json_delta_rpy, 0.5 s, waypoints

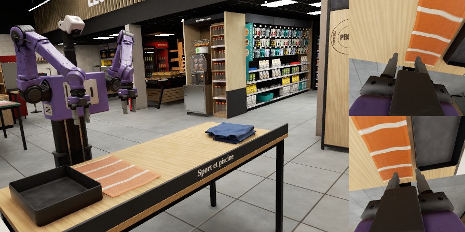R 380 -139 1105, -1 0 -100, 0 -100 0, 46. L 380 140 1105, 0 0 -100, 0 -100 0, 47. Base. Camera 1599 -706 1361, -70 68 -20, 71 71 -7

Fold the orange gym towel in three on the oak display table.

{"right": {"position": {"x": -54.2, "y": 13.4, "z": -141.8}, "rotation": {"roll": 0.3, "pitch": -0.3, "yaw": -0.6}}, "left": {"position": {"x": -53.7, "y": -31.6, "z": -138.1}, "rotation": {"roll": 0.2, "pitch": 0.2, "yaw": -0.9}}}
